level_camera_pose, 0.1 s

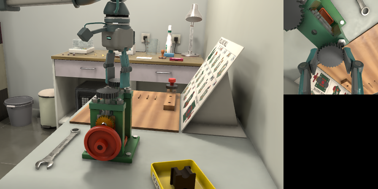R -60 161 680, 0 100 0, -69 1 73, 48. Base. Camera 336, 1 28 96, 100 -3 0
R485540420500600500431501573048 B500500500

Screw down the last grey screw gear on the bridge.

R485540420500600499472501596038
